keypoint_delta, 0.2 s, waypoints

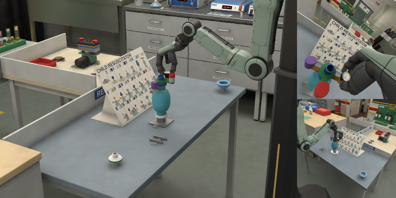R 73 756 2109, -1 100 0, -78 0 63, 25, tips 19 32 149, 32 76 150, 8 77 150, -13 52 67. Base. Camera 994, -1 39 92, 100 2 0

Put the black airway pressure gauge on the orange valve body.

R501502500489500509512500491t502516496i498491498m501493498r500500500 B500500500
